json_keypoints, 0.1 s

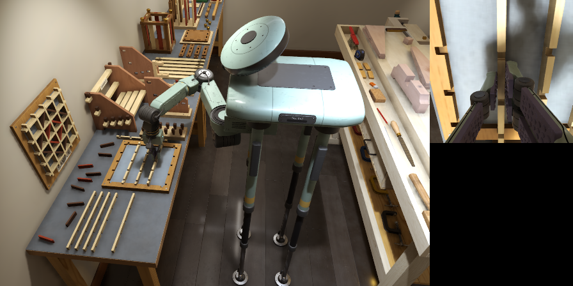R 560 -20 52, 1 0 -100, 100 0 1, 8. Base. Camera 146 1031 1133, 9 -73 -68, -99 -11 -1
{"arm": {"points": [559.5, -19.8, 171.5, 546.0, -19.7, 51.4, 574.3, -19.7, 51.6]}, "base": [0.0, 0.0, 0.000]}

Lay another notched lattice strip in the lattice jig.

{"arm": {"points": [556.8, -18.2, 168.0, 546.6, -18.1, 48.0, 567.0, -18.1, 48.0]}, "base": [0.0, 0.1, 0.000]}
